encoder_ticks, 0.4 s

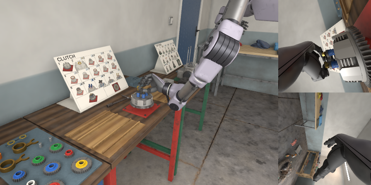R joints 71 -4 17 104 97 -152, 643 -365 338, -59 -67 -45, 68 -71 16, 96, tips 15 -12 123, 26 105 124, 5 106 125, -16 106 122, -40 102 103. L joints -43 34 75 -99 -67 89, 192 613 129, 13 98 -12, -93 8 -35, 1, tips 16 -34 108, 22 -56 110, 5 -45 64, -12 -43 57, -28 -40 52. Torso joints 599. Base. Camera -681 838 492, 88 -24 -40, -25 -97 2
2861,2004,2240,3232,3147,318,96,15,-12,123,26,105,124,5,106,125,-16,106,122,-40,102,103,1563,2431,2906,925,1284,3066,1,16,-34,108,22,-56,110,5,-45,64,-12,-43,57,-28,-40,52,599,0,0,2048

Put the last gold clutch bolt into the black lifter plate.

2861,2004,2240,3232,3147,318,96,15,-12,123,26,105,124,5,106,125,-16,106,122,-40,102,103,1561,2429,2925,961,1302,3036,0,16,-37,107,22,-53,108,5,-44,66,-12,-42,58,-28,-39,54,599,0,0,2048
